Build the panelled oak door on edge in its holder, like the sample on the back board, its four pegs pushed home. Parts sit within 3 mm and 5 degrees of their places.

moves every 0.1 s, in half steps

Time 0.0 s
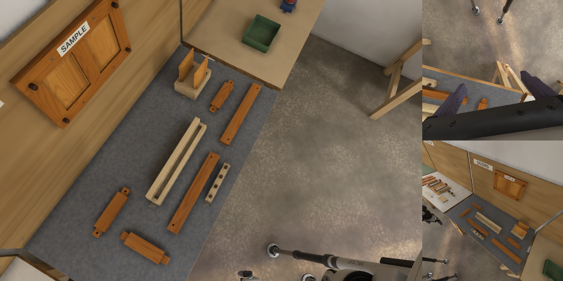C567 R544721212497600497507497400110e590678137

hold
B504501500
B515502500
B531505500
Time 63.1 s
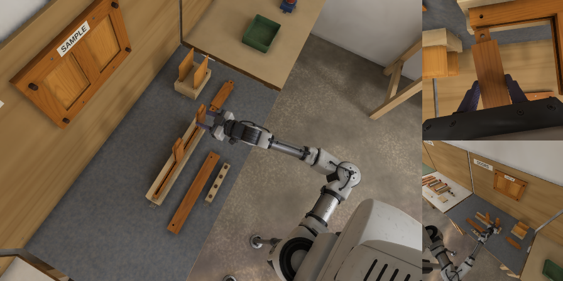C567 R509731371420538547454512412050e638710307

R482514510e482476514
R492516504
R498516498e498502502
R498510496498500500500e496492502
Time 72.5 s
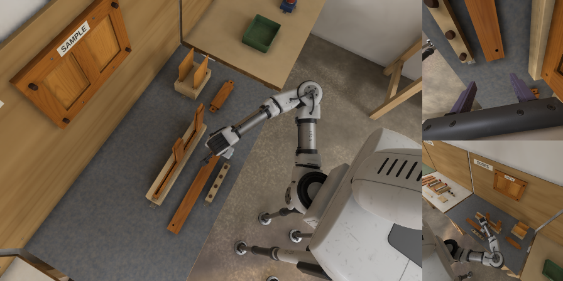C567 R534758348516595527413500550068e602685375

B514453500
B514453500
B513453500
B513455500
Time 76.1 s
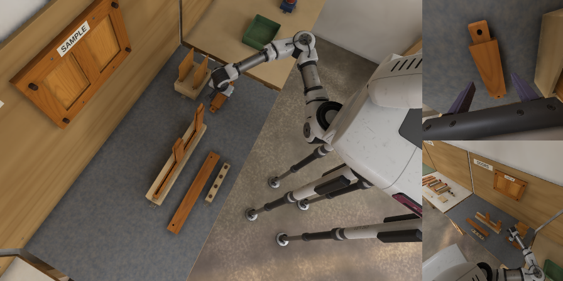C567 R537772425515595527414499550074e611695440

R508540512
R506538510
R504532508
R504520506
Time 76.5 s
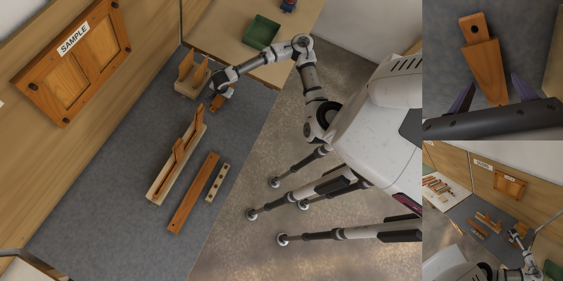C567 R538779428516595527414500551074e612700441

hold
hold
R500498498500500500460
R500500500500500500460
R500500500500500500460
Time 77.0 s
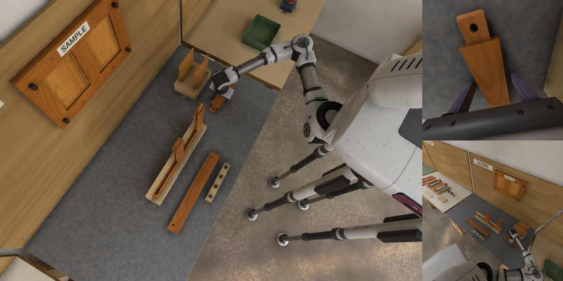C567 R539780428516595527414500551074e612700441

hold
R500500500500500500460
R500500500500500500460
R500500500500500500490
R500500500500500500490
R500500500500500500490
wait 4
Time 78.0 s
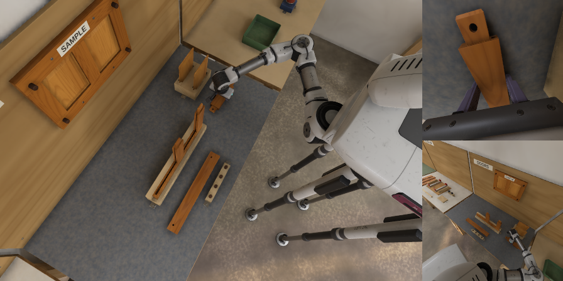C567 R539780428516595527414500551050e612700441

R500480500e502482498
R500456496e504468496
R504426486e510456494
R509410474e512450492
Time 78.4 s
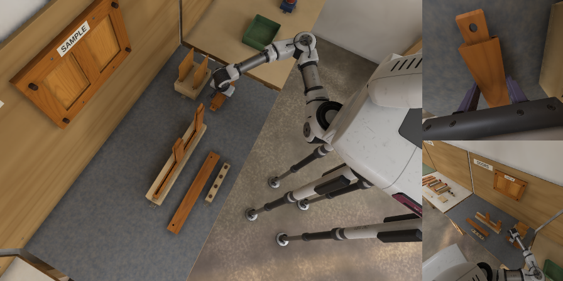C567 R539772427515595527414500551050e613695440

R511402460e508444488
R511402448
R509408436
R506416428500502500500
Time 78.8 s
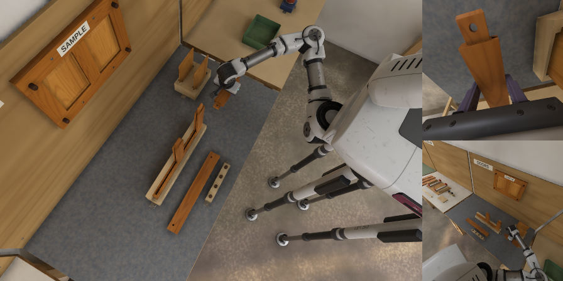C567 R541752416515595527414499551050e614684438

R502424420502504504500e480454482
R496428414504508510500e476450477
R490434410506514518500e473452475
R484440408507520524500e460474481
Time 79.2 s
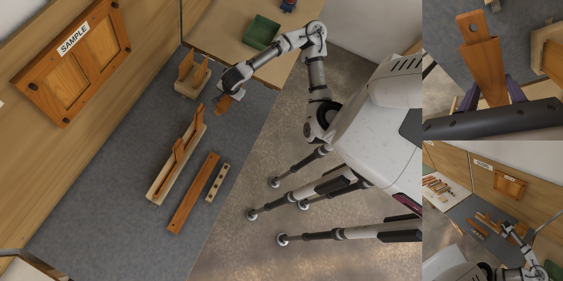C567 R541737399510595529417492556050e610674433

R480446408507522528500e452490485
R476452409507522528500e449480477
R472458411505524530500e441482473
R472464413505524532500e435488473
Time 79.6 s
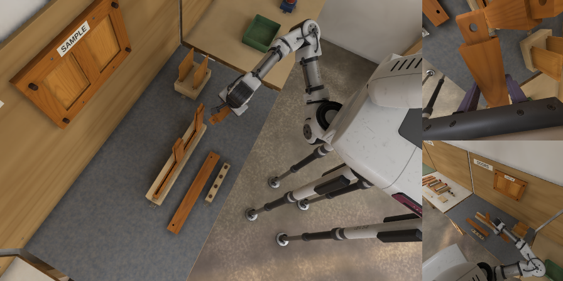C567 R536727380495594533431473567050e599670428

R470468417503524532500e435486469
R466470419503524532500e429492466
R464474419501522532500e429490456
R462478419501522534500e433482449
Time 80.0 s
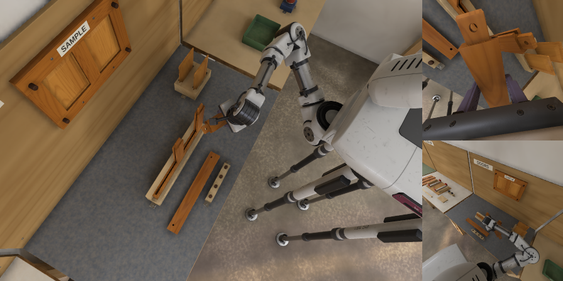C567 R530721363480591537451458576050e584669421

R460480421499522534500e427492446
R458480419497522534500e427496442
R456484421495520534500e437486435
R454488421495520534500e439492435
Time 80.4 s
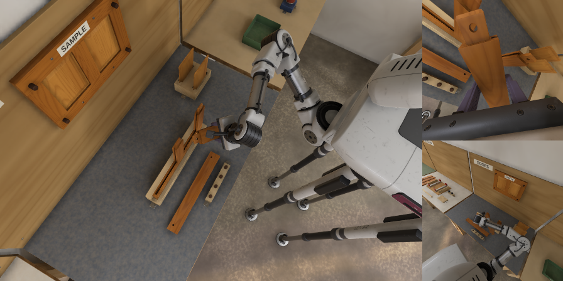C567 R521717346465584541475450583050e570666408

R452490423495518536500e433508435
R450494425493518536500
R448498429491518534500
R446500429491516534500
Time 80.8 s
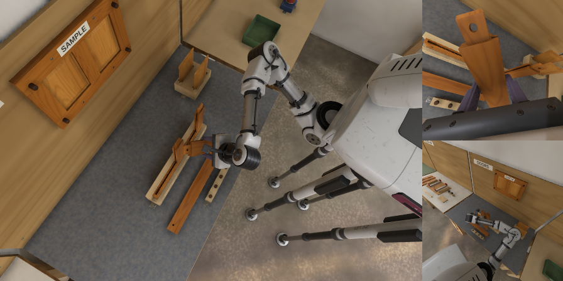C567 R511716331451576543500451587050e558666394

R443502433491516536500e464496429
R441504435489516536500e468498431
R441508439487514536500e469506437
R441512443487512536500e469514441
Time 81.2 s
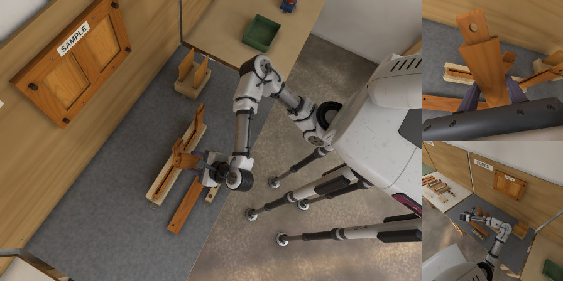C567 R500717317438565544521460589050e551666379

R439516449487512536500e469520445
R437520453485512536500e471524449
R437524461483510536500e473530457
R439526467483508536500e477534463
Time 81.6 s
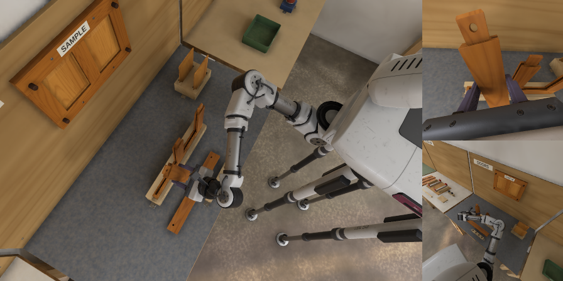C567 R487720306427553544537477590050e545671368

R441530473483508534500e479536470
R442532479483506534500e481536476
R446532487481506534500e482536484
R452532495483504532500
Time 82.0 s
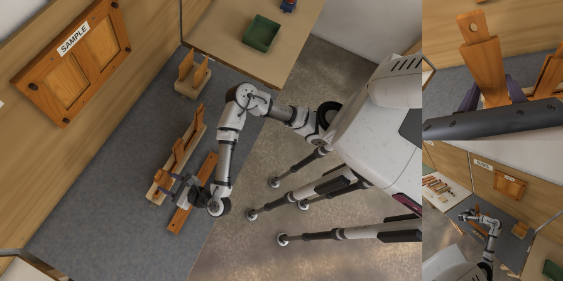C567 R476726301419541542545496589050e541679362

R464528499485504526500
R474520499490502518500
R486510500
R496504502498500504500
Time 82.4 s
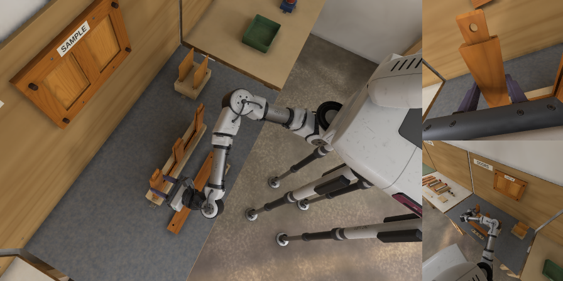C567 R469731301414532541546512588050e539685361

hold
hold
R500498500
hold
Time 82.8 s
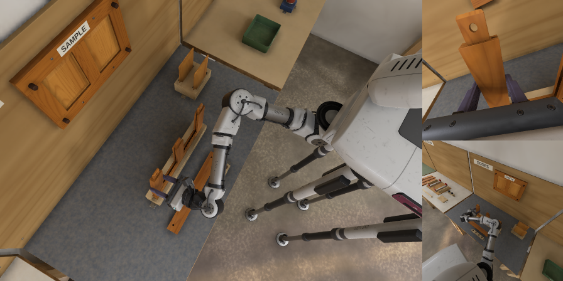C567 R469731301414531541546513588050e539685361

hold
R498498500
hold
R500498500
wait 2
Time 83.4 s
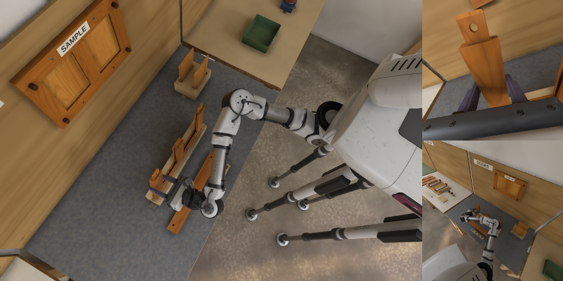C567 R469731301414531541546513588050e539685361

R498510502
R496520504
R498524504e496510494
R502520504e498504496
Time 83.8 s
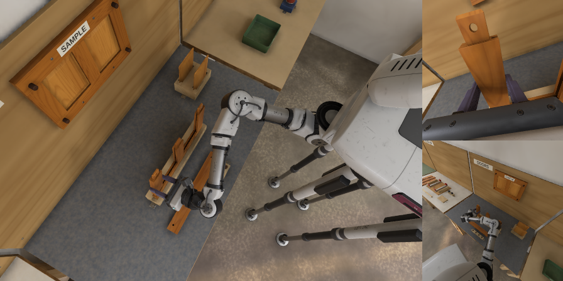C567 R469735302414531541546513588050e538686361

R502512500504500498500
R500506498506500496500
R496506494510502492500
R496508492512502492500
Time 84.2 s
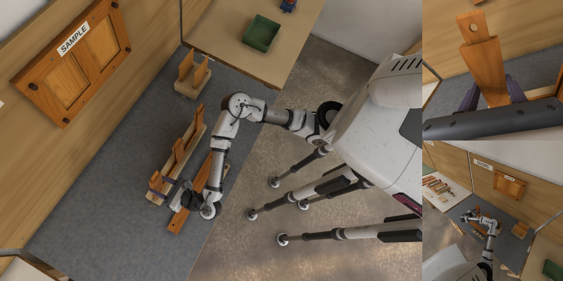C567 R468735301415530543547508588050e538686359

R496508492512500492500
R496504492510500492500
hold
R498498498504500498500
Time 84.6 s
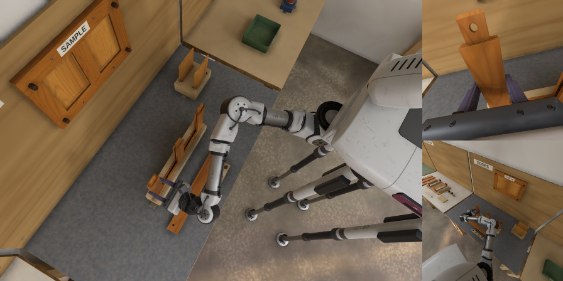C567 R467736299416531544547501588050e537687356

R500498500
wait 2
R500508500
R500516500
R500522500
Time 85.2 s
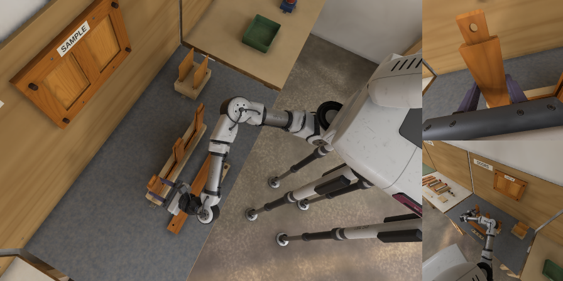C567 R467738299416531544547501588050e537688356

R500520498
R500520498e498506492
R500518500500500500518
hold
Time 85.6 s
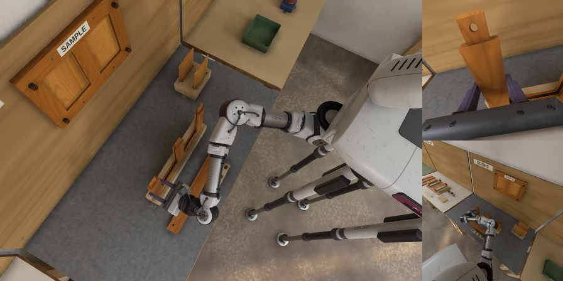C567 R467742299416531545547500588050e537690354

hold
hold
hold
hold
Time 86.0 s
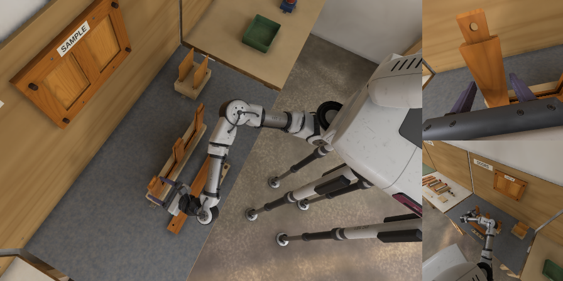C567 R467742299416531545547500588068e537690355

hold
hold
R500502500
hold
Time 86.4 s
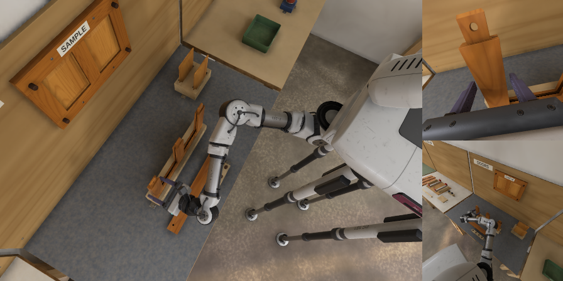C567 R467742299416531545547500588068e537690355

hold
hold
hold
R518494490
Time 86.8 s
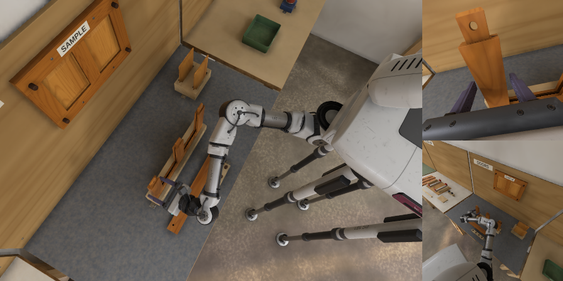C567 R467742299416531545547500588068e537690355

R538484483500500498500
R558466483502494490500e510466508
R568450496504488482472e517446528
R570438520507484474500e527434559
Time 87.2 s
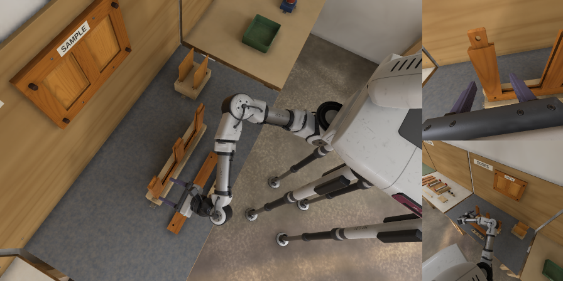C567 R480735297417537540542495591068e538684357

R563434543509482470500e534434583
R557436563509480470500e538454605
R552440573507480472500e541474617
R546446581507482476500e543498623
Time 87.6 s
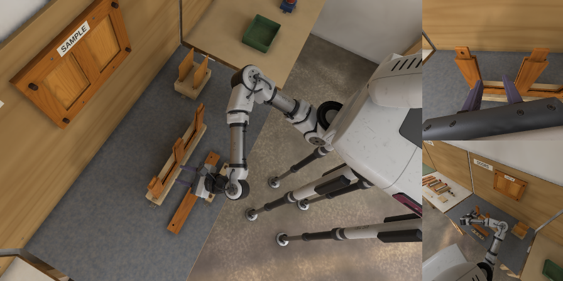C567 R491722310420552531526483595040e546674377

R542450589506482478500e549512623
R538454595504480478500e563510623
R536458597504480478500e577502618
R534462599504480478500e586504610
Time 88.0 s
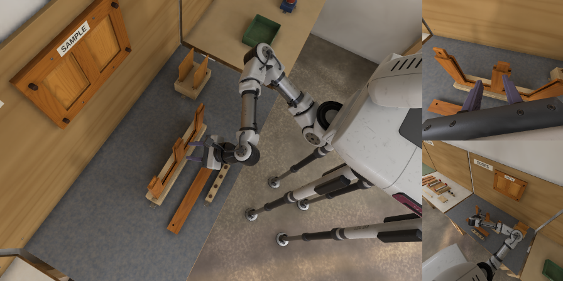C567 R499713329425563522509476597040e558676402

R532468601504480480500e590516602
R530472603504480480500e594524596
R530474605504480482500e594534586
R526478605502480482500e592540576
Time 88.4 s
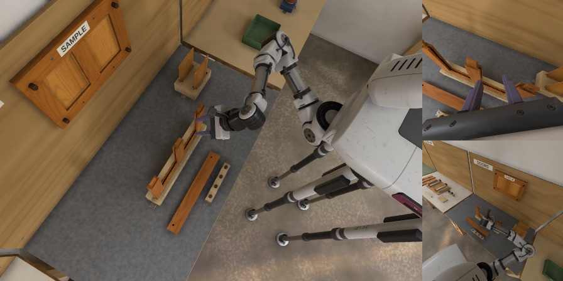C567 R505707350432572513491474596040e577680422

R524482605502480482500
R522486607502480482500e589540554
R522490607502478484500e591532544
R520494608502478484500e583534536
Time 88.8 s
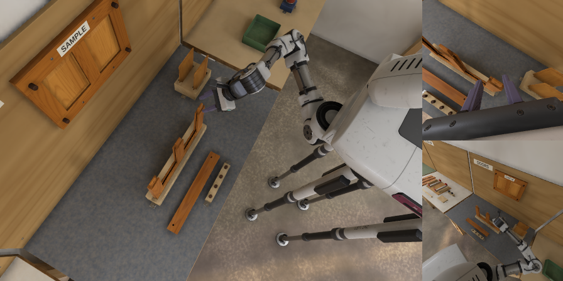C567 R510704372440580504473474593040e596689435

R518496608502476484500e571540530
R516502608502476484500
R514504608502476486500
R514510608500476486500
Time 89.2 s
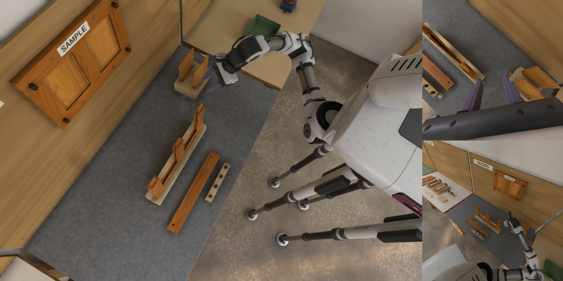C567 R513704395448586495455477586040e609698440

R512514608500476484500
R508520608500476484500e518522504
R506526606500474486500e516522504
R506532604498472488500e504520502
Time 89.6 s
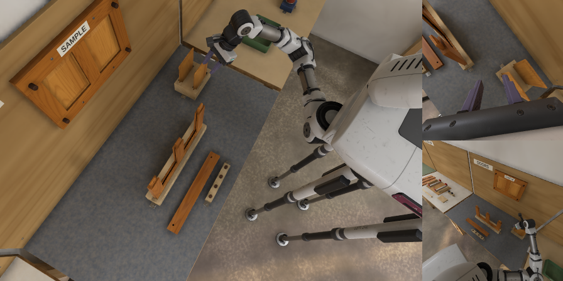C567 R515709417459590486438484576040e613704441

R504538602496472488500e492518500
R498550598496472486500e484518500
R494558590496470486500e474510497
R490570574496468488500e474494497
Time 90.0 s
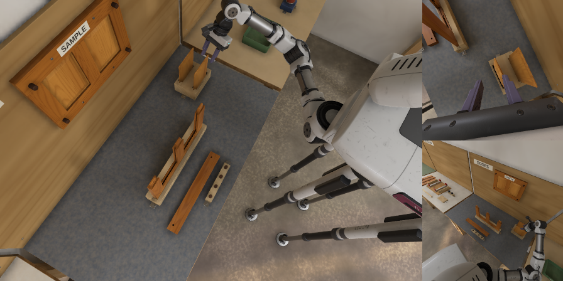C567 R514719437472593475422493562040e610707441

R491578560496468488500e468500495
R489564542496472490500e466504493
R491548524496480494500
R496524510
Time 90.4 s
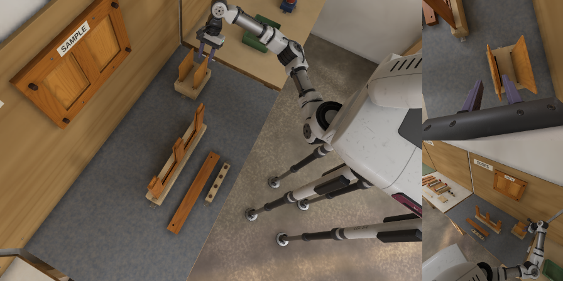C567 R512732444483593468412500547040e604708440

R500510502
R500500500502500500500
hold
R498502498
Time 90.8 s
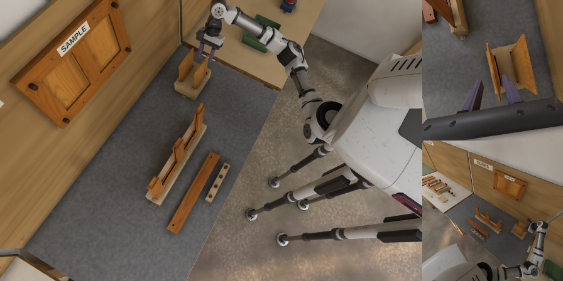C567 R512732444483593468412500547040e604709440

R492516494
R486532490500498500500
R484542486
R486544484
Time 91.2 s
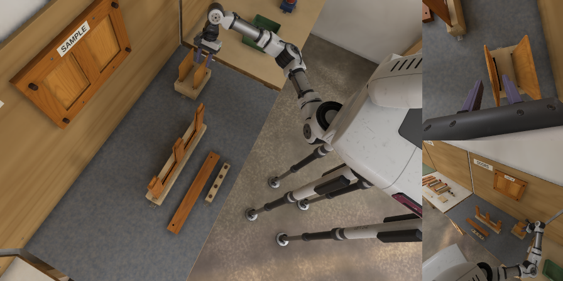C567 R509739442483593468411500546040e603712440

R490540486
R492534488
R496520494
R498508498
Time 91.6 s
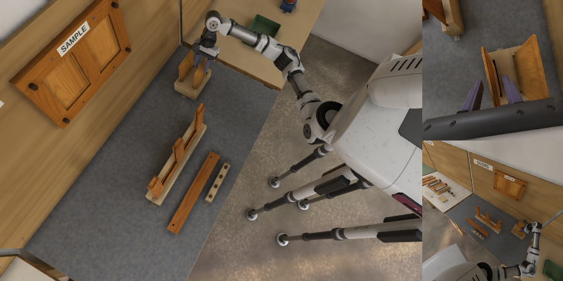C567 R508744440483593468411500546040e602717439

R500500500
R500500500500500498460e498492500
Re500492500
R500500500500500500500
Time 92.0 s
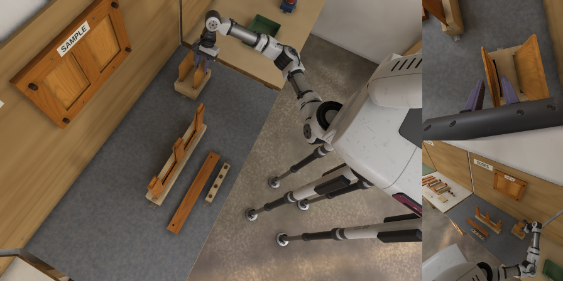C567 R508745440484593468411501546026e602716439

R500500500
hold
hold
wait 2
Re504484502
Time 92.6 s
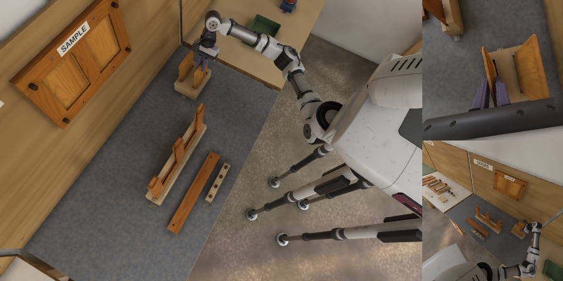C567 R508745440484593468411500546014e602716439

Re514458504
hold
hold
Re516412496
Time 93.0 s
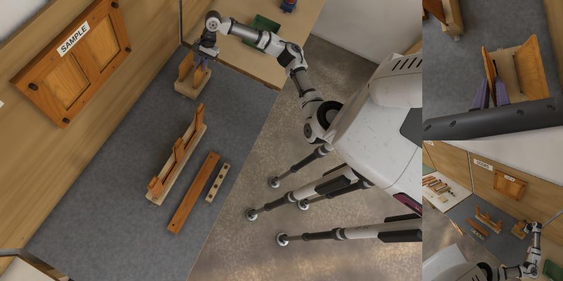C567 R508744440484593468411500546014e604711440

R502500500e516386494
Re508402488
Re498434488
Re496454490
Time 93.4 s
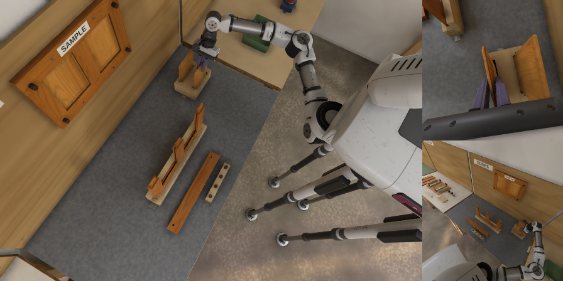C567 R508744440483593468411500546014e606691438

hold
hold
R500496502
R500480502
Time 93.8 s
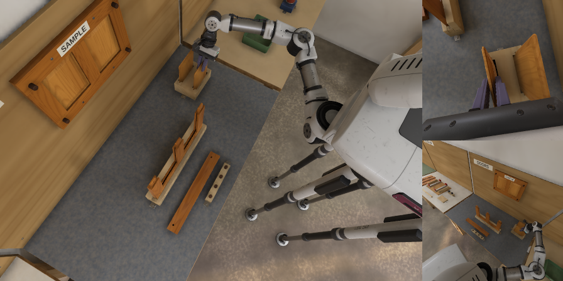C567 R508744440483593468411500546013e606689438

R500456500
R500424500e494464488
R498402496e490456484
R484394482e476470485
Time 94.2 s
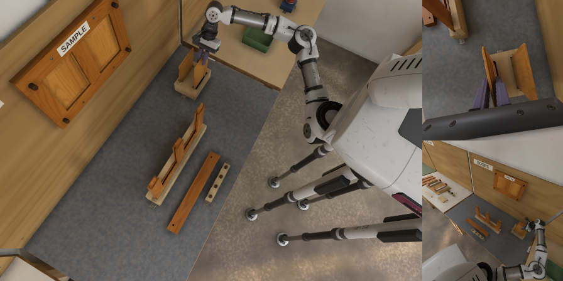C567 R508731440483593468411500546014e605683435

R469400465
R459414445e454486483
R456426427e454486481
R456436417e456480477
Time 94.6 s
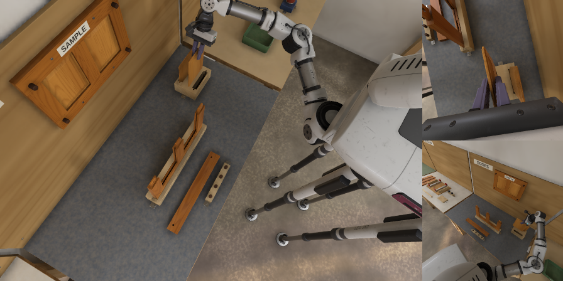C567 R501712429484593468411500546013e597679432

R458438413
R460440409e455486475
R462444407
R464448405
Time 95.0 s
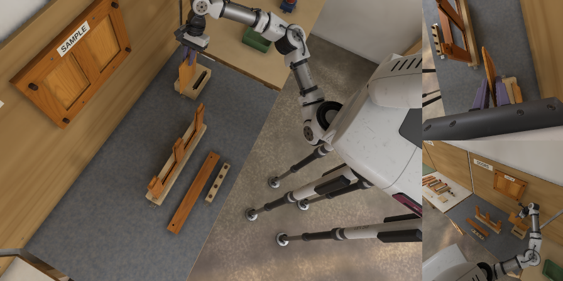C567 R493700411484593468411500546013e588675426

R468450403
R470450401e453488467
R470452399e451486461
R470454399
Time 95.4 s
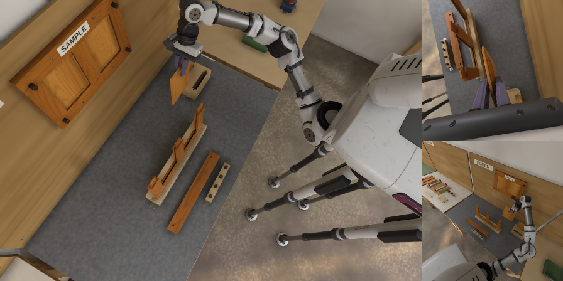C567 R486690390484593468411500546013e578672419

R472456397e449490455
R476456395
R476460397
R478462395
